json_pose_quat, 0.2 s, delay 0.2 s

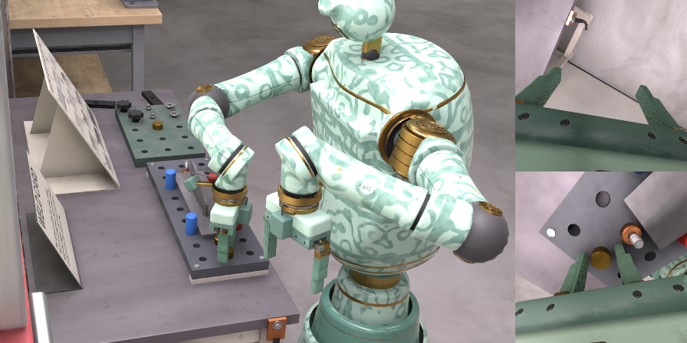R 415 112 46, 1 0 -100, -51 -86 -1, 40. L 390 400 196, -1 0 -100, -34 94 0, 110. Base. Camera 842 1433 965, -30 -83 -47, -95 31 6
{"right": {"position": [0.415, 0.112, 0.046], "rotation": [0.002, -0.965, 0.263, -0.002], "gripper": 0.040}, "left": {"position": [0.390, 0.400, 0.196], "rotation": [0.004, 0.174, -0.985, -0.002], "gripper": 0.110}, "base": [0.000, 0.000, 0.000]}

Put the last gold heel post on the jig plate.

{"right": {"position": [0.416, 0.093, 0.103], "gripper": 0.043}}
